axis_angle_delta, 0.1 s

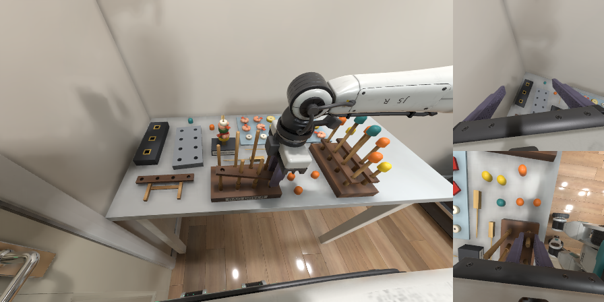R 377 -173 75, 2 0 -100, -100 6 -2, 25. L 611 155 483, 52 24 -82, 42 -91 0, 128. Camera 149 -9 459, 67 -8 -74, -11 -99 0

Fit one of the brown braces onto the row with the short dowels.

right position: 0.1 -0.2 0.8; rotation: -0.99 -0.13 0.00 2.1; gripper: 0.0
left position: 0.0 0.0 0.0
